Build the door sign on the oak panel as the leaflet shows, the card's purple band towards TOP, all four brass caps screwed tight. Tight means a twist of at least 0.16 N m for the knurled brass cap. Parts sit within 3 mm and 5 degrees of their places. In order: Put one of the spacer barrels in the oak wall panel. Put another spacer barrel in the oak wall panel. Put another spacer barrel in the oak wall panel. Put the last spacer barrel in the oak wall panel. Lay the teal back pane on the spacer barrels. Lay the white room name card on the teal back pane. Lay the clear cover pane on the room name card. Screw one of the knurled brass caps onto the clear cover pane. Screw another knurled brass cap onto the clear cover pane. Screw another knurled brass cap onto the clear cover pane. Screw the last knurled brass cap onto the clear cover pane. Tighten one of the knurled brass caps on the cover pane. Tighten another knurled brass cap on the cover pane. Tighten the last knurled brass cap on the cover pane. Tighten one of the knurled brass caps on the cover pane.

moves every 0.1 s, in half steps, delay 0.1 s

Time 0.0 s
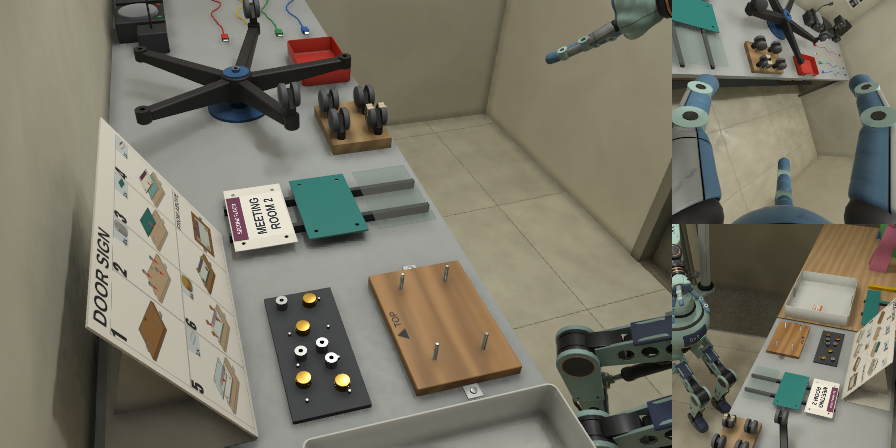C539 R601597506431549553544470585142t500418647i571541647m429541647e701536415

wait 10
B504499500
B514495500
B527489500
B539485500
B547482501
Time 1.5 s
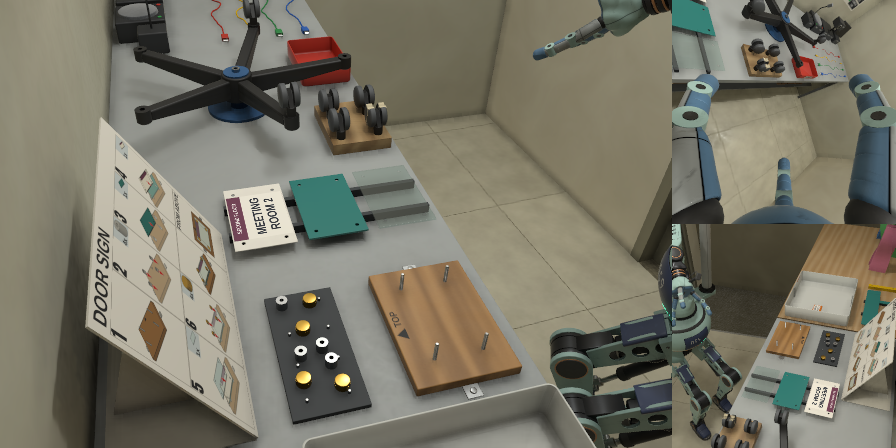C539 R595597511431549553544470585142t500418647i571541647m429541647e696536418

B553480501
B555478501
B554479500
B549481500
B542484500
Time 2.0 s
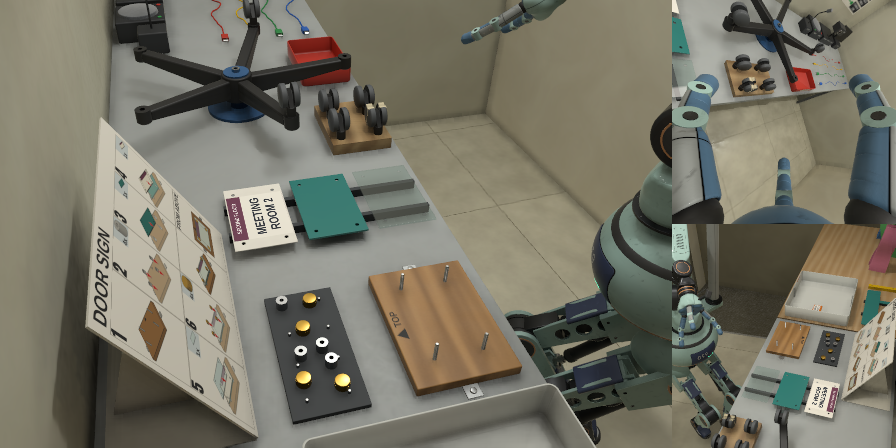C539 R567597528431549552543470585142t500418647i571541647m429541647e670536434

B530488501
B517494501
hold
hold
hold
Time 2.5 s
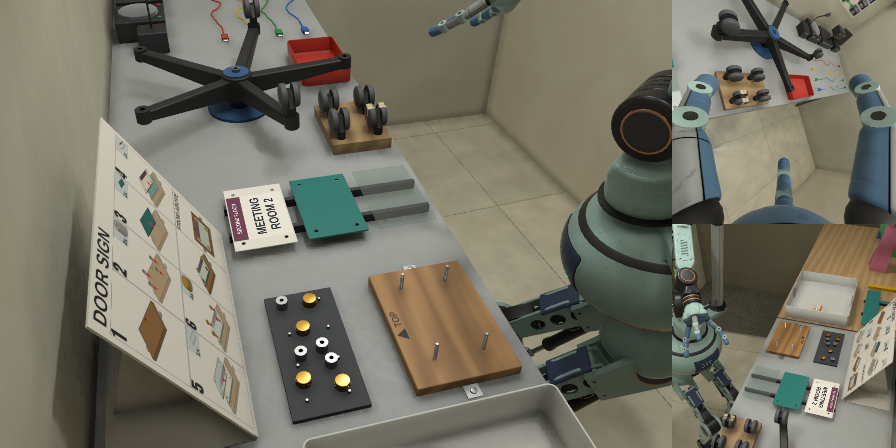C539 R557597533431549552543470585142t500418647i571541647m429541647e657536442

hold
hold
hold
hold
R484500487501492498500t500503500i497498500m503498500
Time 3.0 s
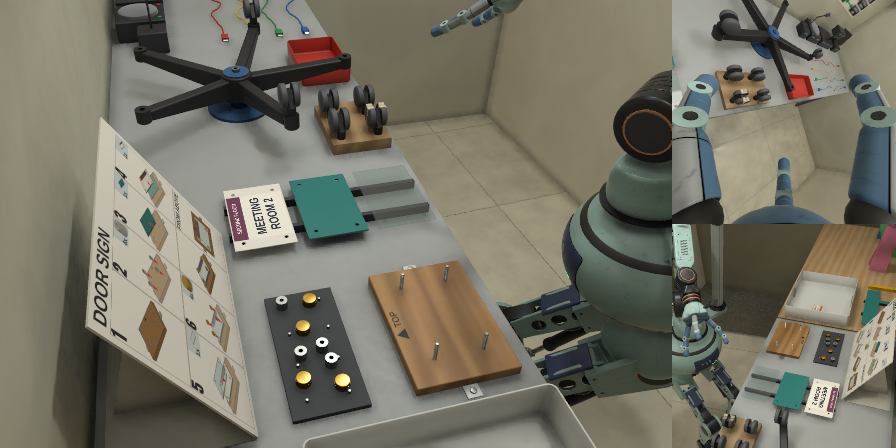C539 R557597533430549552543470585142t500418647i571541647m429541647e658536442

R463500469502482496500t500512500i490494500m510494500
R442502449502472496500i490494500m510494500
R423504430502462494500t500510499i491495499m509495499
R417506419506456492500t500506500i491495500m509495500
R412510410507452490500t500505500i490495500m510495500
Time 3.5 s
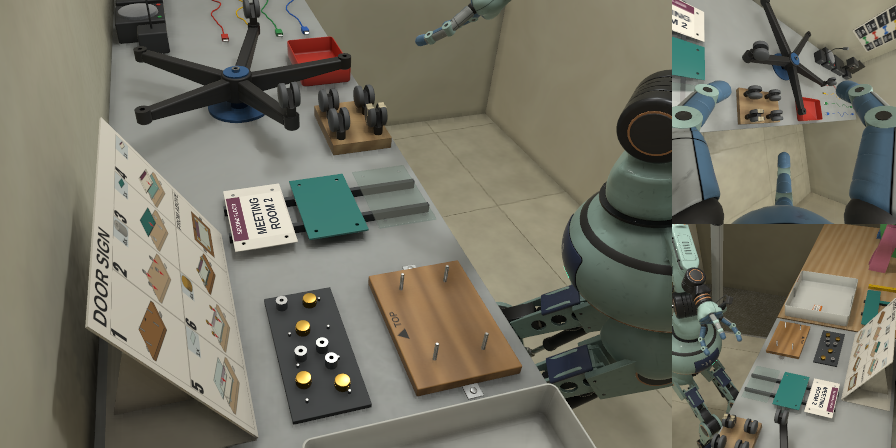C539 R543598520422552536521467592119t500432647i558534647m442534647e659533451

R413516404507450490500t500505500i490494500m510494500
R416520403509446489500t500507500i490494500m510494500
R418524402512442488500t500508500i490494500m510494500
R424530404514442487500t500508500i490494500m510494500
R427538401519438486500t500508500i490494500m510494500
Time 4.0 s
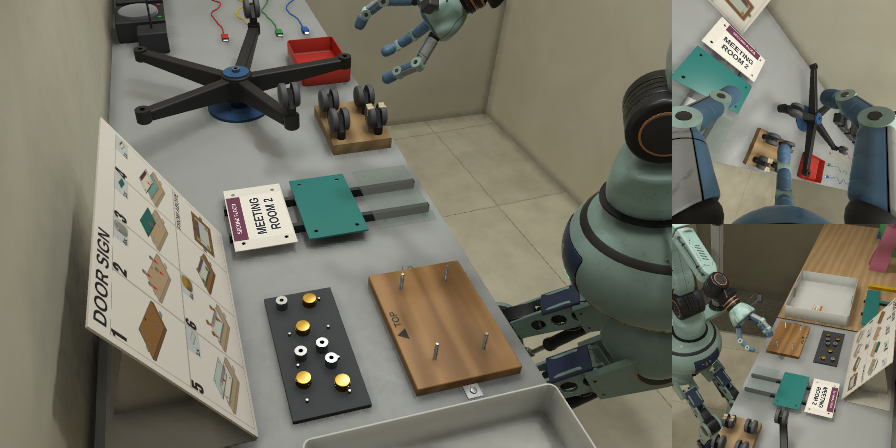C539 R520604493420559503472458586089t500442647i543525647m457525647e647529468

R431542403521434487500t500509500i490494500m510494500
R434544404523430488500t500509500i489494500m511494500
R442546412524430489500t500511500i489494500m511494500
R449548417525432491500t500512500i489494500m511494500
R453550421525432491500t500512500i489494500m511494500
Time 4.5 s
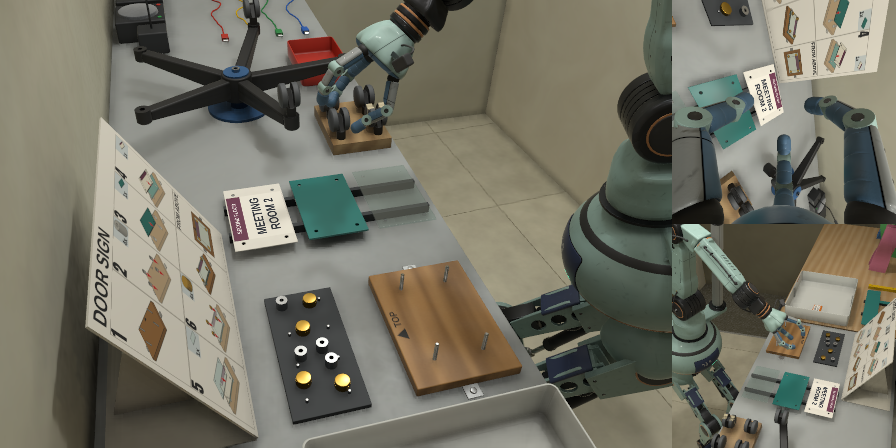C539 R503617467436572472425450542056t500457647i528516647m472516647e621529477

R456550425525430493500t500512500i495497500m505497500
R459550428525430493500t500513500i495497500m505497500
R465548435526432496500t500512500
R467550436528432497500t500505498i490494496m510494496
R470548439528434497500t500504500i499499500m501499500
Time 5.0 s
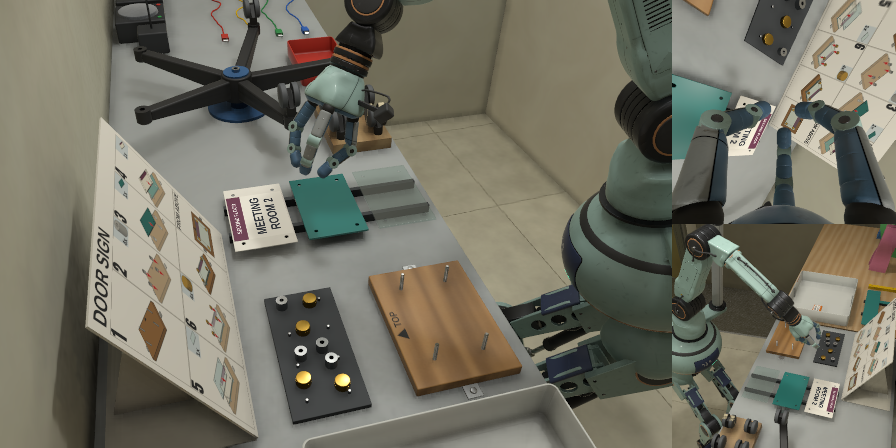C539 R492631447465584459416452475028t500476647i519511647m482511647e595538476

R471548440528434497500i501501500
R473550441529432497500
R475550441531434498500m498501500
R477548442534436497500
R479548443534438497500
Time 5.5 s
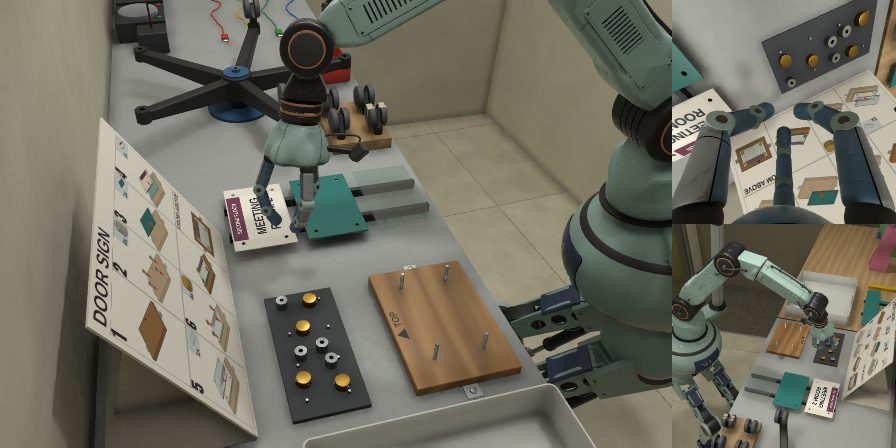C539 R486645431491595472449471419026t500479647i518511646m482510647e573554467

R481546448533444499500
R484540456530452500500
R491532466524464500500
R493524475518476499500
R497512488511488500500
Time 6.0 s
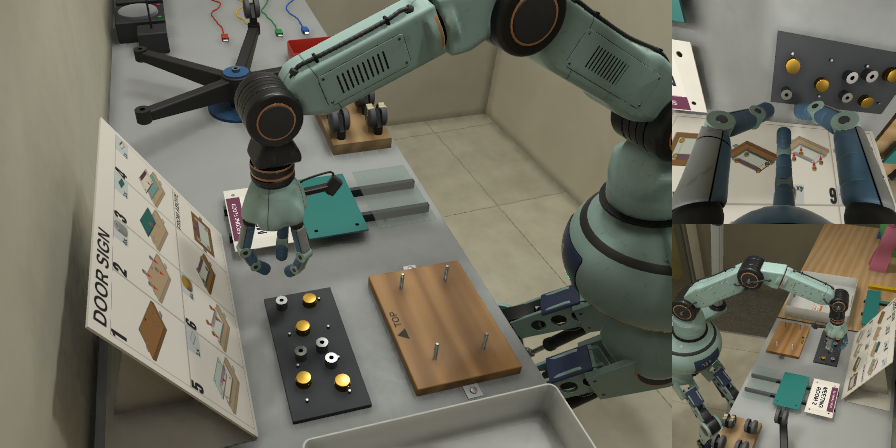C539 R482655420500600497491497400026t500479647i518511646m482510646e561571452

hold
hold
hold
R500520500
R500542500
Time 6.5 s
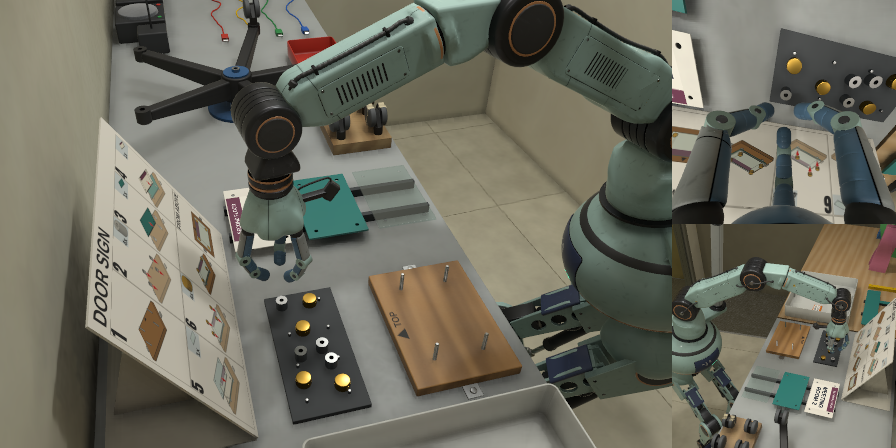C539 R482657419500600500494500400026t500479647i518511646m482510646e560574450

R501556498
R503562499
R502554501
R500538500
R500522500
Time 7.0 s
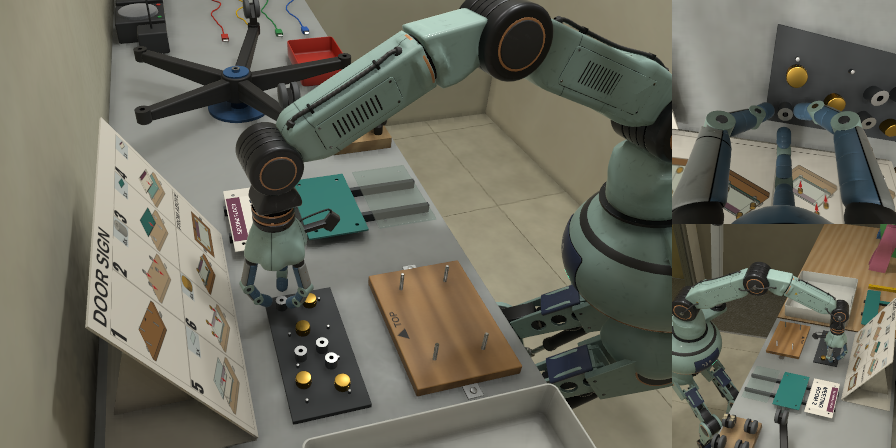C539 R482671419500600500494500400026t500479647i518511646m482510646e558578449

hold
hold
hold
R500500500500498500500t500506500i496497500m504498500
hold
Rt500506500m504498500
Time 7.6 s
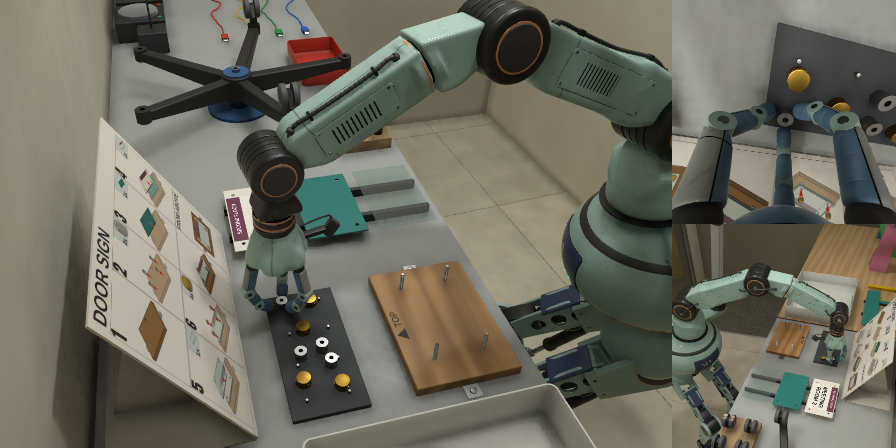C539 R482673419500600500495500400022t500482647i516510647m483510646e557579449

Rt500504500i496498500m504498500
Rt500502499i498499499m502499499
Rt500505497i494496496m505497497
R500486500t500504498i495497497
R500458500t500505498i494496497
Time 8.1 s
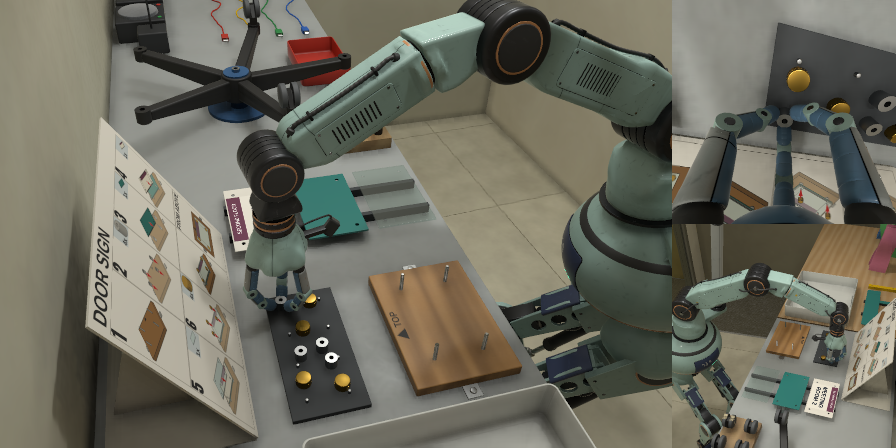C539 R482673419500600500495500400014t500486646i514508646m487508646e557579449

R514436502t500505497i493496496m505497497
R543426507t500506497i493495496m506497497
R574440515
R602470520i493495496m507496497
R619490523
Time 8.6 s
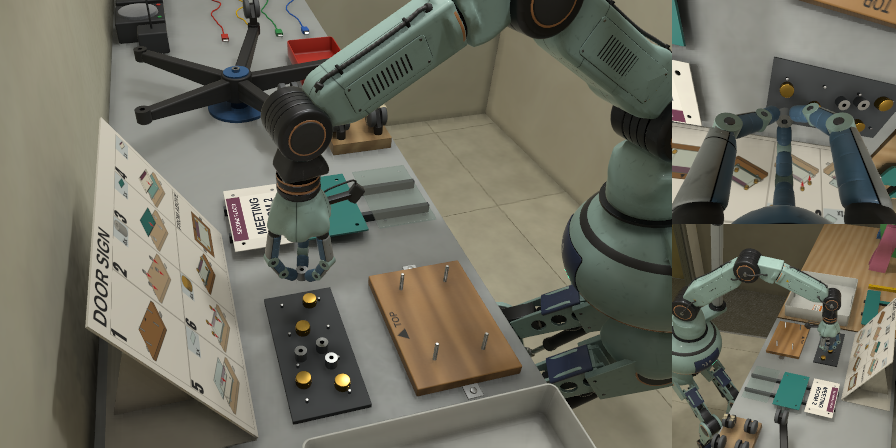C539 R493658421499600500495500400013t500486646i513508646m487508645e566565452

R622496524t500507497i491494496m508495496
R622496524t500508496i490494495m509495495
R622498524t500509496i490493495
R621498524
R621500524i490493494
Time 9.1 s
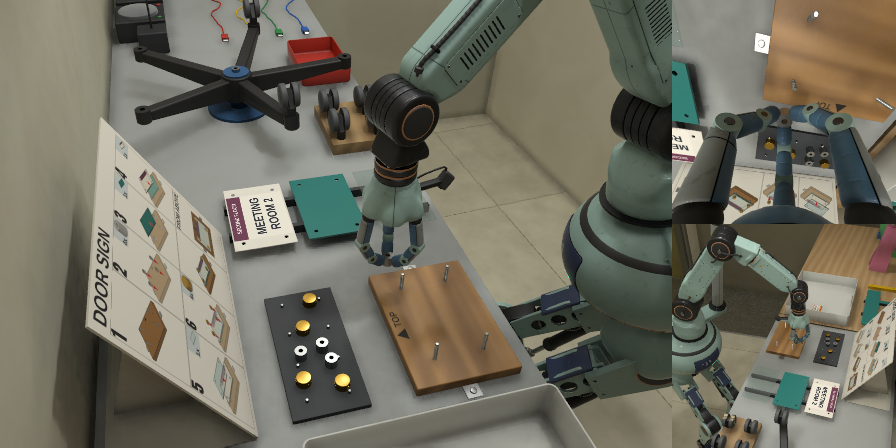C539 R527657427499600500495500400013t500487646i513508646m488507645e587544460

R607500520
R576500515
R546500509
R518500503t500507496i492494495m507495496
Rt500506497i493495496m505496497
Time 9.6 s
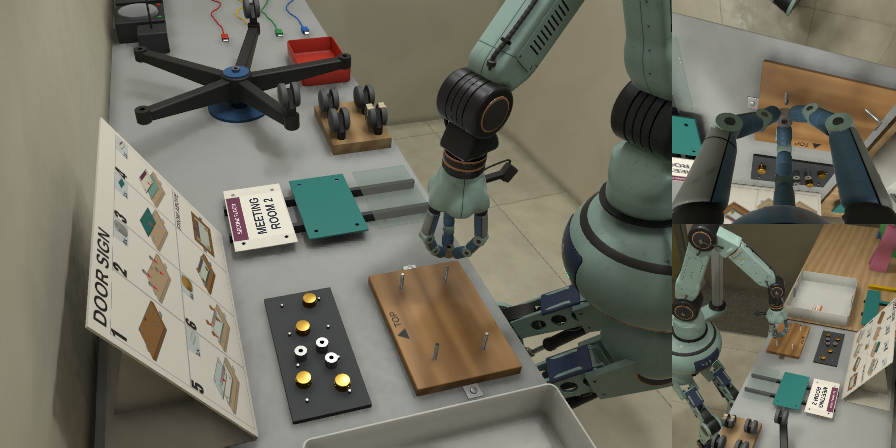C539 R548657432499600500495500400013t500487646i513508646m488507645e602535466

hold
Ri494495497
R501508498
R500522496
R500528496
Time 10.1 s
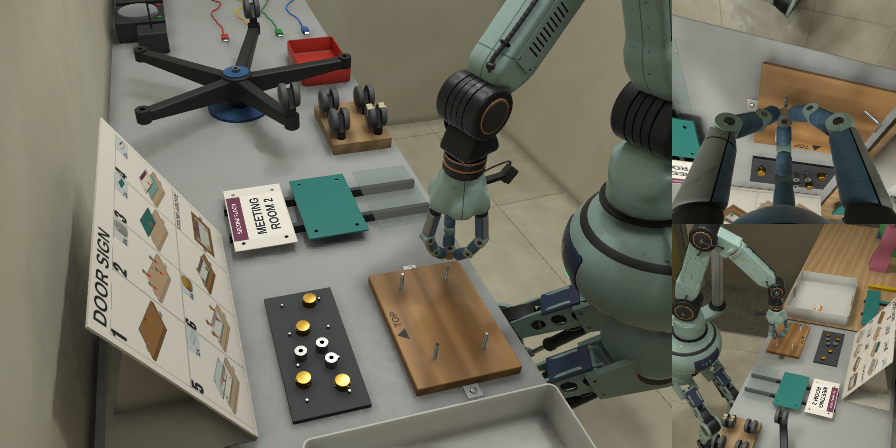C539 R548658431500600500495500400013t500486646i513507646m487507645e601535466

R499526497
R500524500
R502528501
R502532501
R500538500
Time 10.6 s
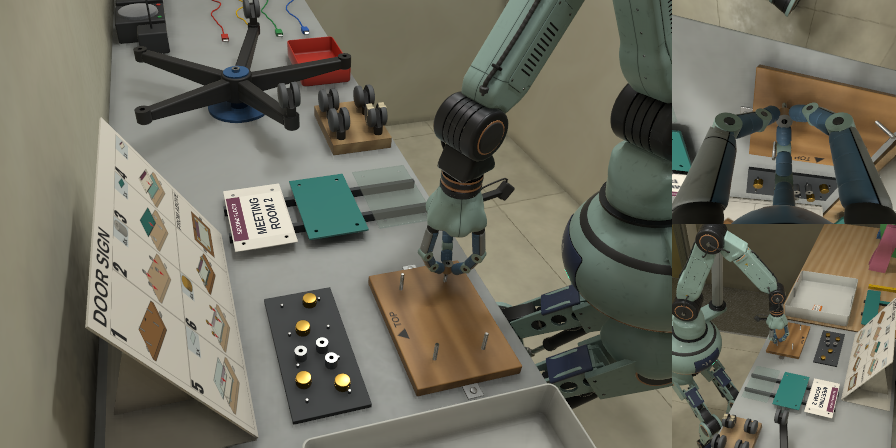C539 R548665431500600500495500400013t500486646i513507646m487507645e596538463

R500530500
R500514500
hold
hold
R500502500t500504498i495496497m504498498
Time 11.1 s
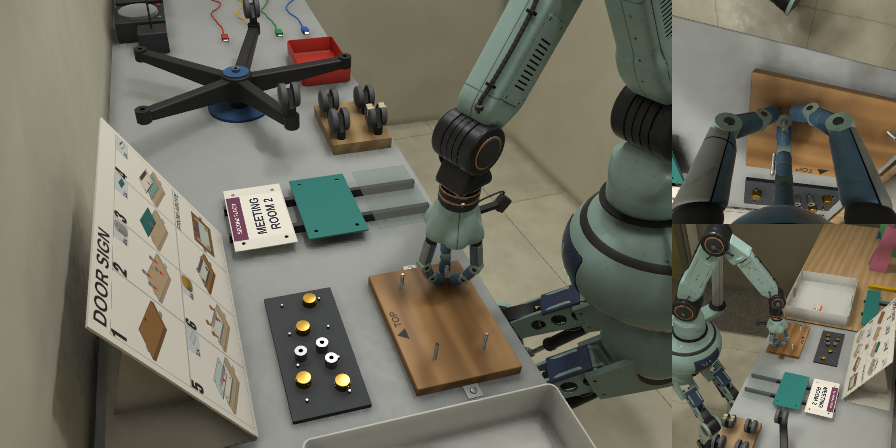C539 R548671431500600500495500400013t500486646i513507646m487507645e593540461

Rt500501499i498499499m501499499
R500500500t500499500i501501500m499500500
R500494500t500497500i503502500m497501500
R500472500t500496500i504502500m497502500
R495450496
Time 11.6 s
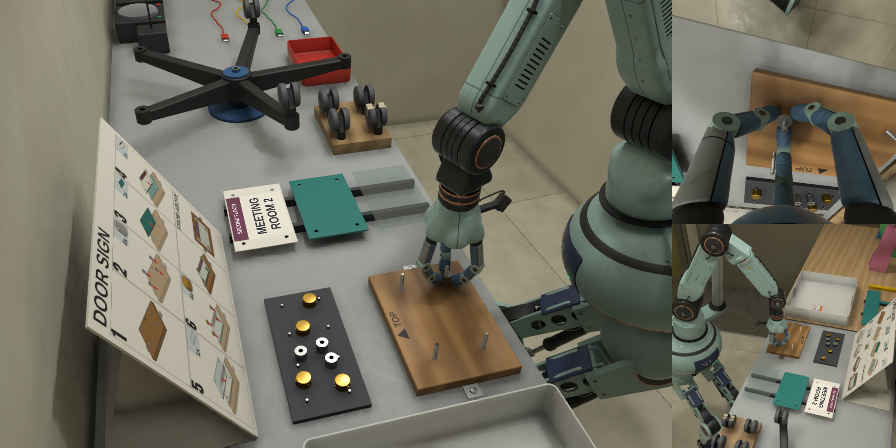C539 R548670431500600500495500400018t500484646i515509646m485508645e593540462

R467448479500504500500t500497500i501501500
R435456459500506500500i501500501m498501501
R413476445500508500500t500498501
R402494438500508500500
R400504435500508500500t500499500
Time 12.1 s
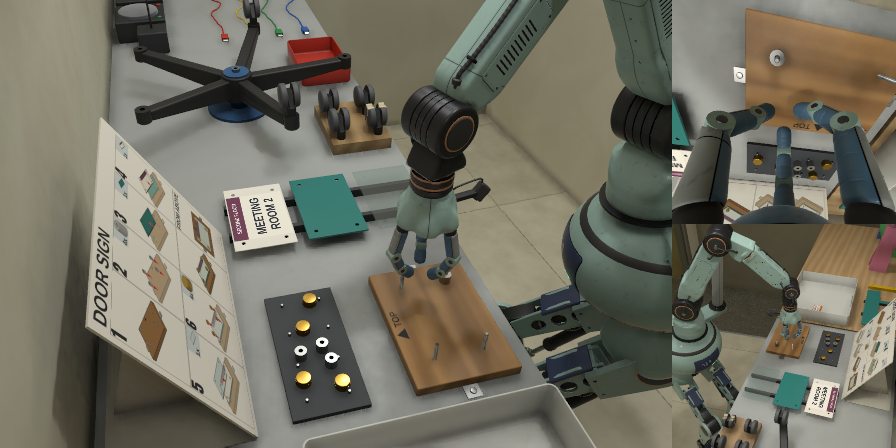C539 R533659422500600500490500401025t500480647i518510647m483510646e592541460

R398508434500508500500i500501500
R398512434499508502500
R400514435499510502500
R400516435499510502500
R406518440499508502500
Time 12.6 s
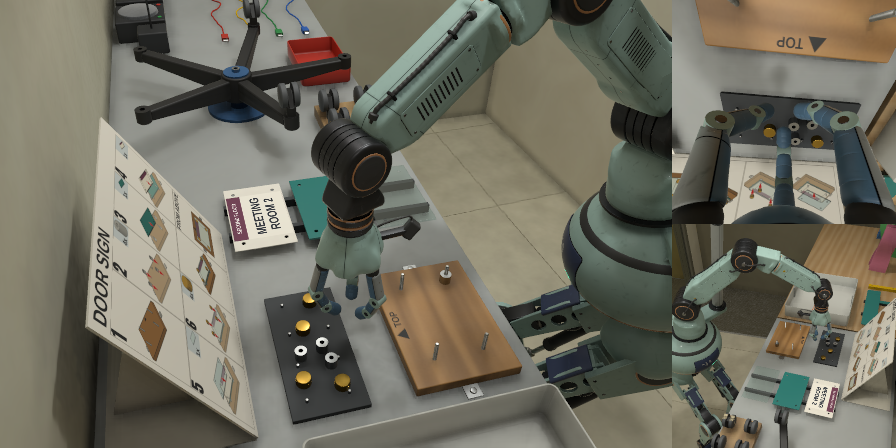C539 R506661404501600501482501402025t500479646i518511647m483510646e573559446

R425514452498506504500
R447510466498504504500
R472506484
hold
hold
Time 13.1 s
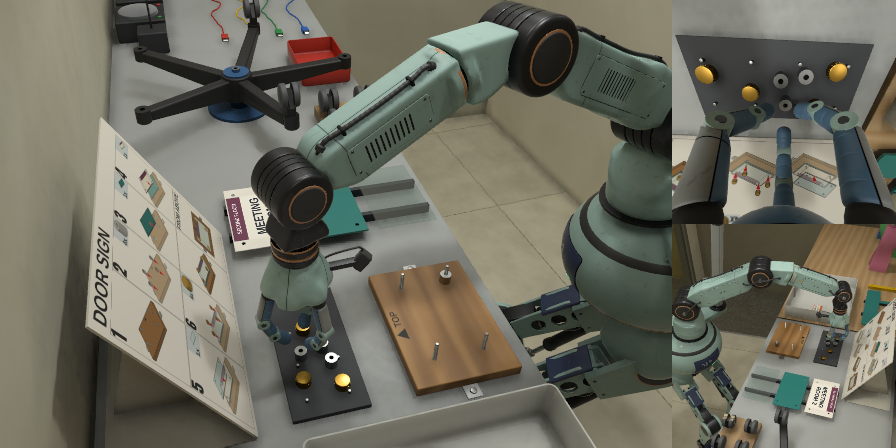C539 R491664394500600500478500402026t500479646i518511647m482510646e563578437

hold
R501518498
R499536497
R499542497
R498538499
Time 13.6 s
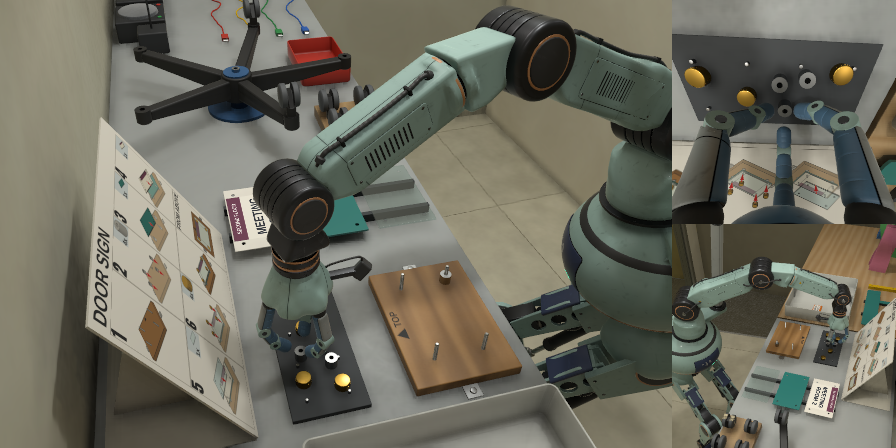C539 R491669394500600500478500402026t500479646i518511647m482510646e562579437

R500524500
hold
hold
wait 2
Rt500504500i495497499m504498500
Ri495497499
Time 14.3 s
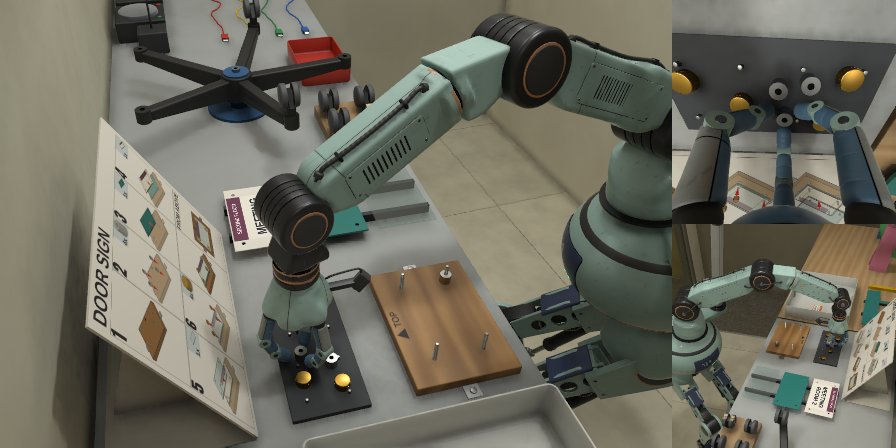C539 R491673394500600500478500402025t500479646i518511647m483510646e561582436

Rt500504500i496497500m504498500
Rt500504500i497498500m504498500
Rt500501500i499499500m501499500
Rt500504498i495497497m506497497
Rt500507496i490494494m510494494
Rt500509495i489493493m511493493
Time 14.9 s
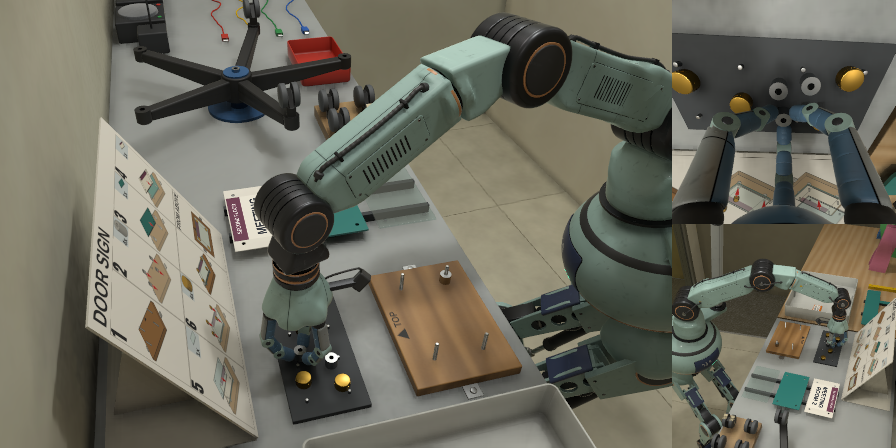C539 R491673394500600500478500402015t500484646i513508646m487508646e561582436

R500486500t500508496i490494494m510494494
R500460500
R515438500i491494495m509494495
R543428501
R575440504
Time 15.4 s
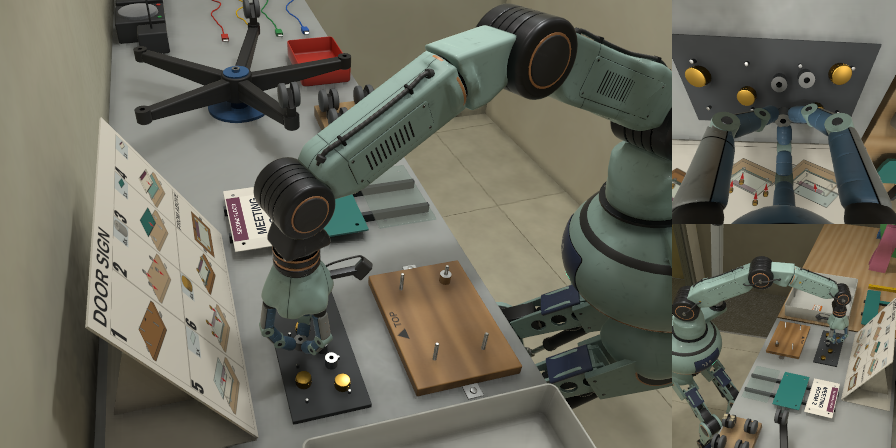C539 R492666394500600500478500402012t500485645i512507645m489507645e563577437

R602470505
R618490505
R622496505
R622498505
R622498505
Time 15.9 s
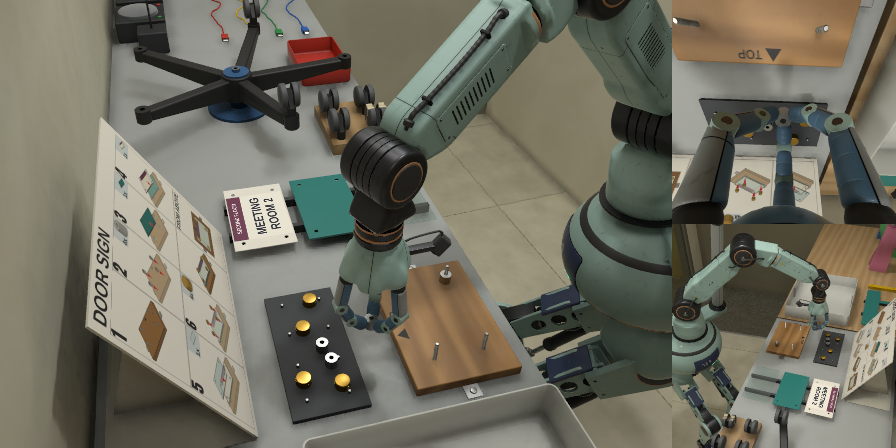C539 R519657395499600500478500402012t500485645i512507645m489507645e579554444

R620498504
R620498504
R602500505
R577500503
R549500502
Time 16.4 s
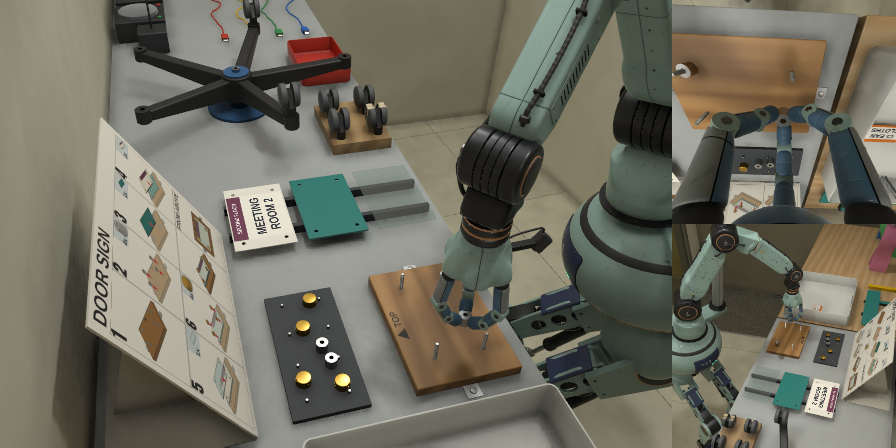C539 R551657396499600500478499402012t500485645i512507645m489507645e595541450

R520500500
hold
hold
hold
R501514498
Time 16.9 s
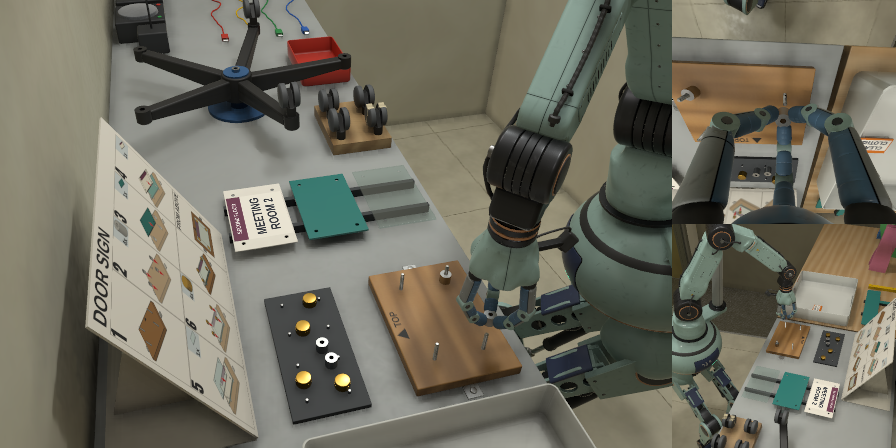C539 R557657396500600500478500403012t500485645i512507645m489507645e598540451

R502528496
R501530498
R498522499
R500524500
R500530500
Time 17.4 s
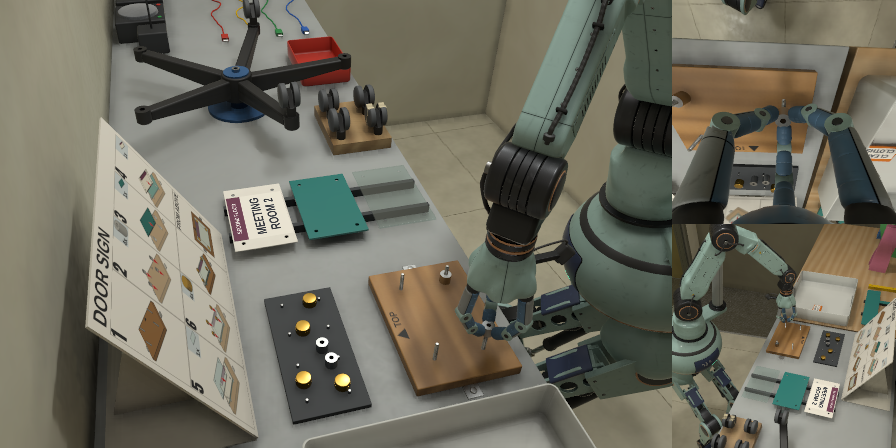C539 R557663396500600500478500403012t500485645i512507645m489507645e595542448

R500536500t500508496i492494496m508493495
R500536500
R500522500
R500506500
hold
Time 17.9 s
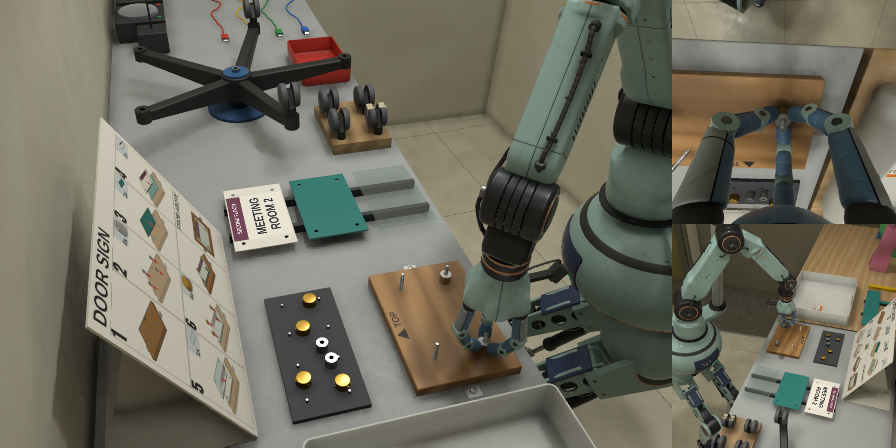C539 R557671396500600500478500403012t500485646i512507645m488506645e592545444

hold
R500502500t500506497i494495496m506495496
Rt500502499i498498499m502498499
Rt500499500i501501500m499501500
R500494500t500497500i503502500m497502500
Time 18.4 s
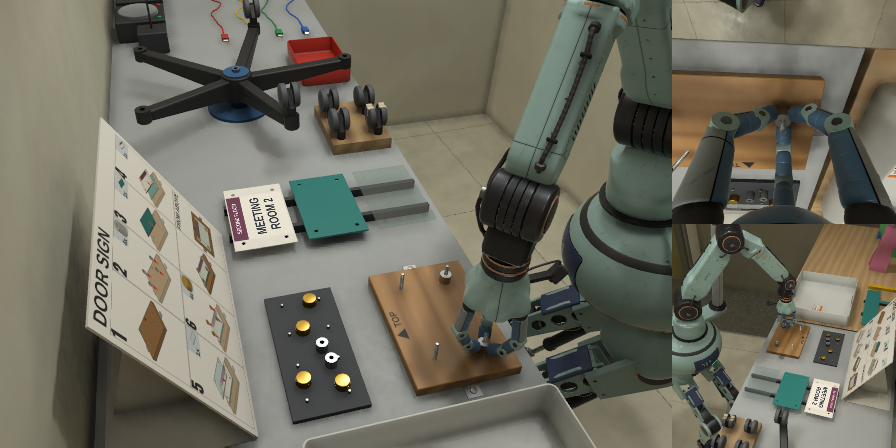C539 R557671396500600500478500403013t500484646i512507645m488507645e592545444

R500470500t500497500
R493446501500498500500i502501500
R455444503500488500500i503501500m498501500
R414458502500478500500t500499501i503501501m497501501
R388480502501470498500t500498501i502501501m497502501
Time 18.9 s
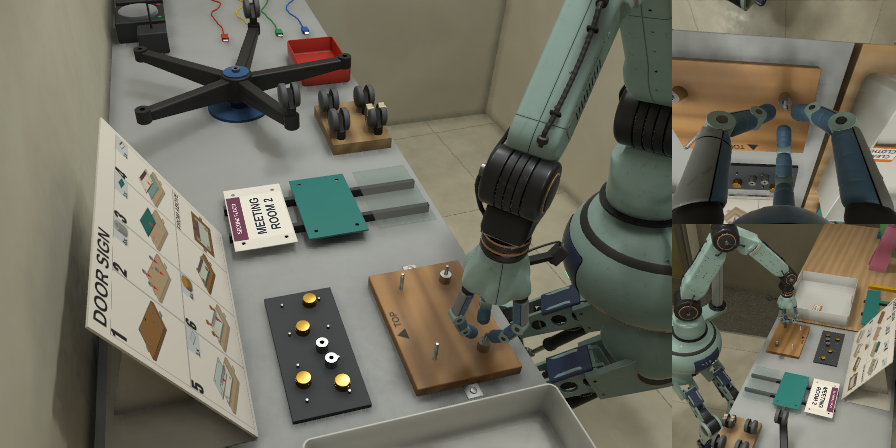C539 R554662396500600500482500402020t500481646i515509646m485509645e594542448

R377496503500466500500
R372508504499466502500i501501500
R372514504499466502500i501501500
R377518503502466501500
R384520502501466503500
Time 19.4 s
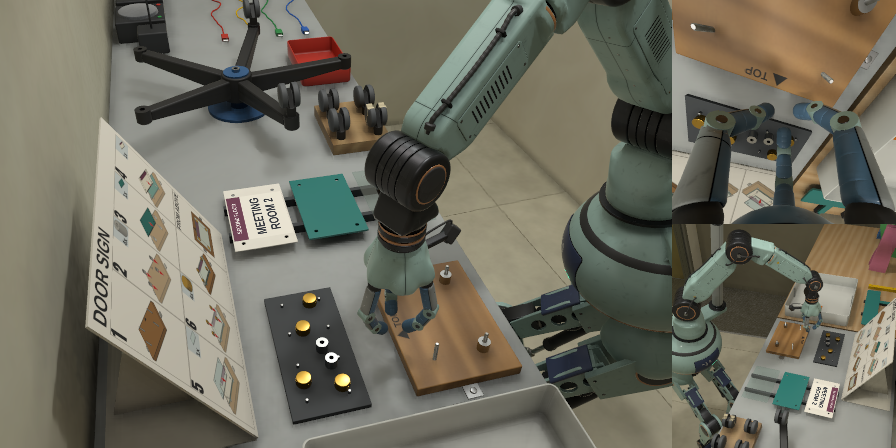C539 R520660397501600500512499401025t500479647i518510646m482510646e579554444

R406518501499474502500
R432512501499482502500
R464506502499490502500
hold
hold
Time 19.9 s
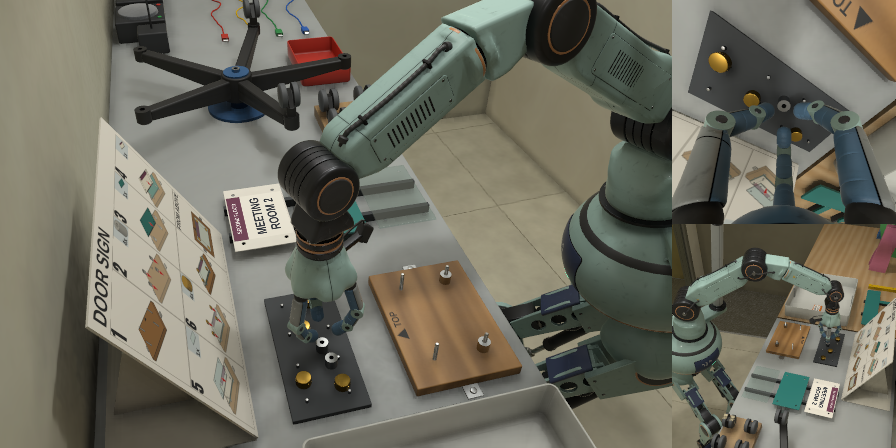C539 R499664398501600500533500406026t500479647i518510646m482510646e567570441

hold
R501520498499498502500
R501538498499496502500
R500542500500496500500
R500536500500496500500
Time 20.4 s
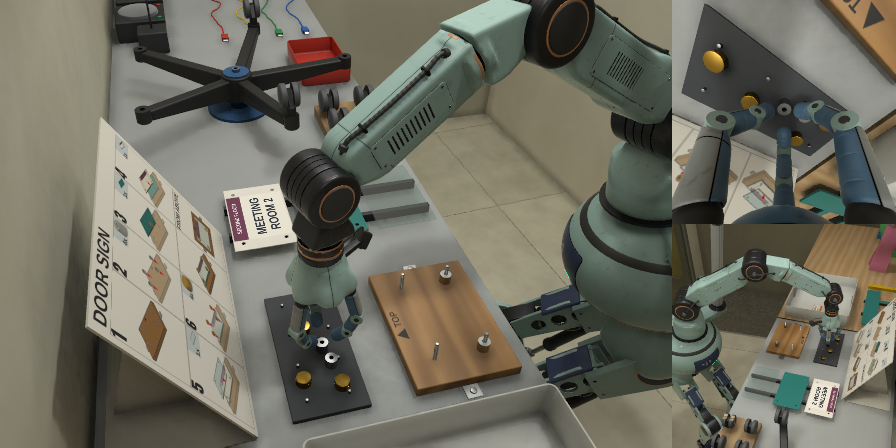C539 R499668398500600500535500406026t500479647i518511646m482510646e566571440

R500522500
R500508500
hold
hold
Rt500505500i496498500m504498500
hold
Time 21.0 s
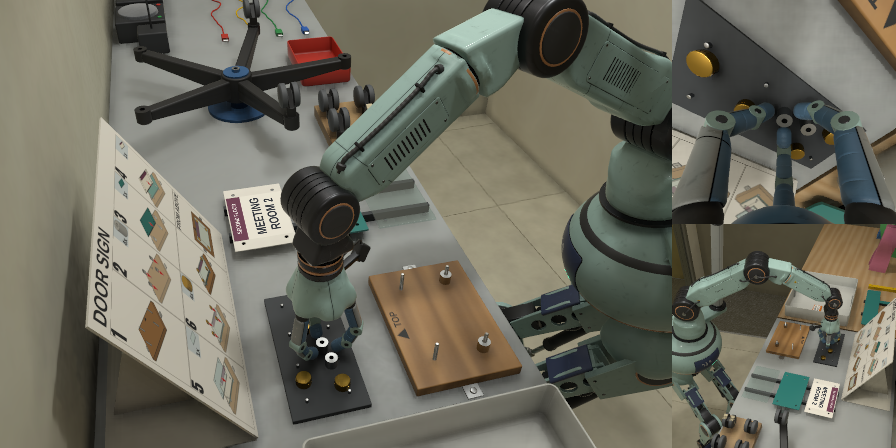C539 R499673398500600500536500407026t500479647i518510646m482510646e565573440

Rt500505500i496498500m504498500
Rt500504500i496498500m504498500
Rt500502499i498499499m502499499
Rt500505498i494496497m506496497
Rt500508496i490494494m510494494
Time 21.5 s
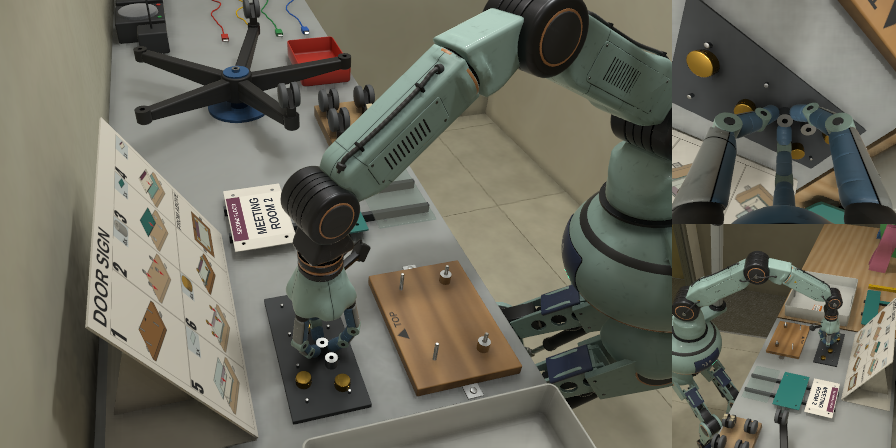C539 R499673398500600500536500407015t500485647i514508646m487508646e565573440

Rt500509496i488493494m511493494
R500484500m510494495
R500456500t500508496m510495495
R512436512
R534428532
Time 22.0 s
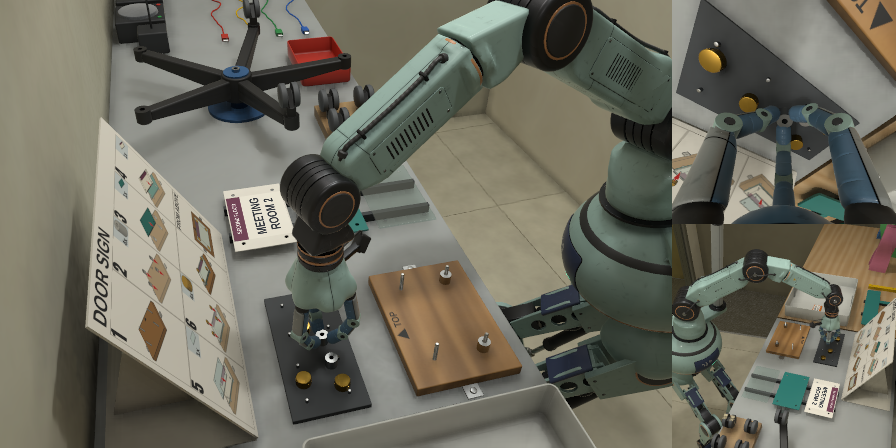C539 R499667398500600500536500407012t500486646i513508646m488506646e566571440

R560442554
R578470571
R589490582
R594496586
R582498572
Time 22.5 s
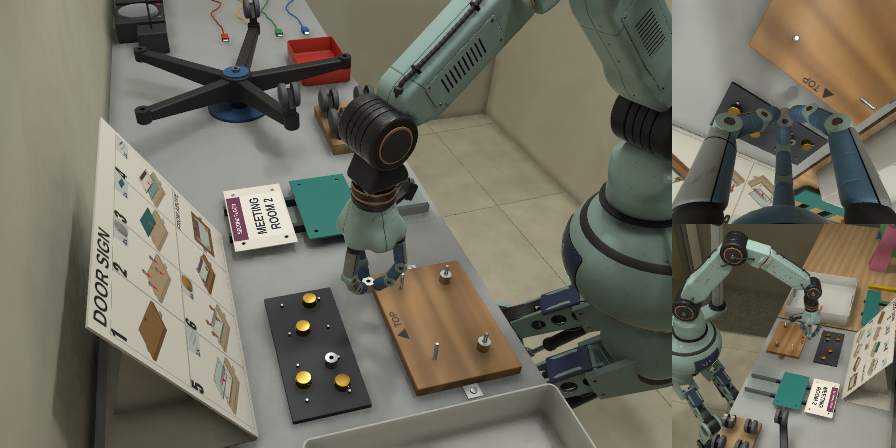C539 R518657415499600499536500407012t500487646i513508646m488507646e580551453

R561500555
R540500534
R517500516
hold
hold
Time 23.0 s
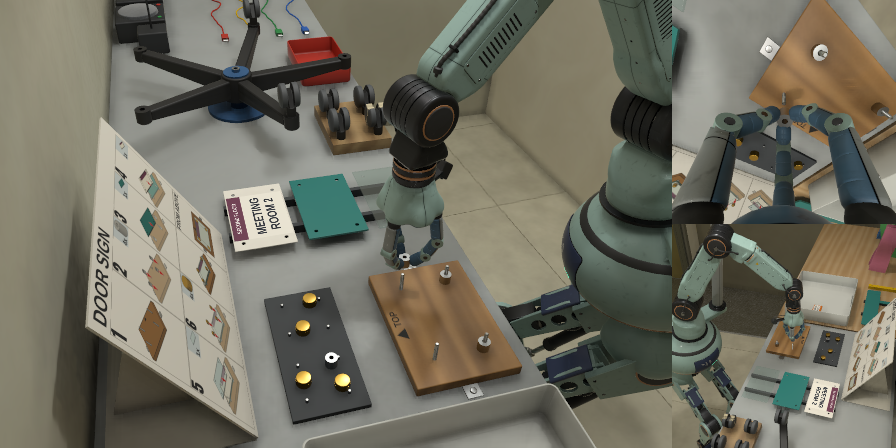C539 R530657426499600499536500407012t500487646i513508646m488507646e590542461

Ri490493494m511496495
R500508500
R499522502
R499528502
R500524500
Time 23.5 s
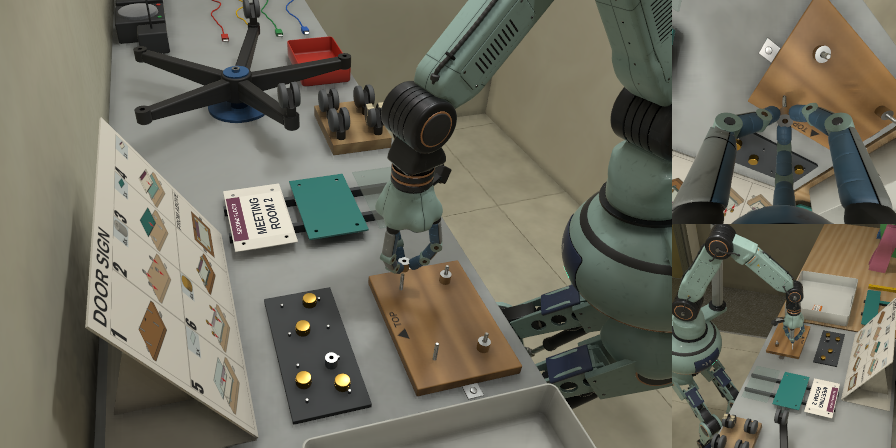C539 R530660426500600500536500407012t500487646i513507646m488507646e589543460

R500522500
R500528500
R500534500
R500538500
R502530501
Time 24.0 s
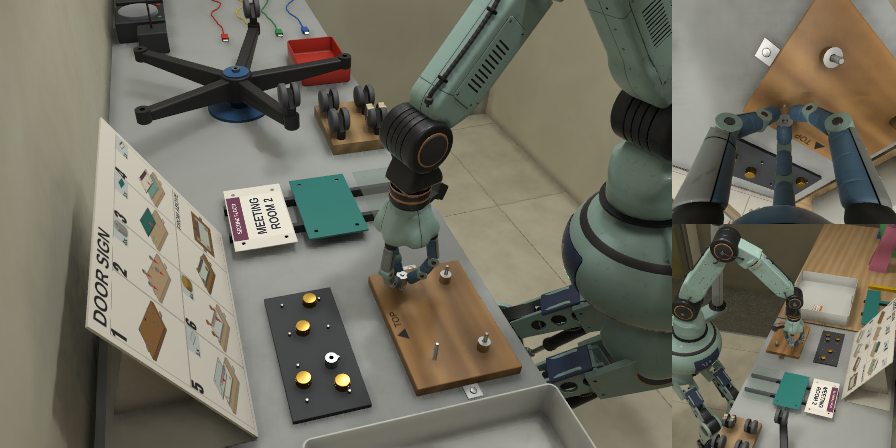C539 R530668426500600500536500407012t500487646i513507646m488507646e585545458

hold
R500502500
hold
Ri488493493m509496495
R500500500t500504498i494497497m505498498
R500502500t500501500i500500501m501500500
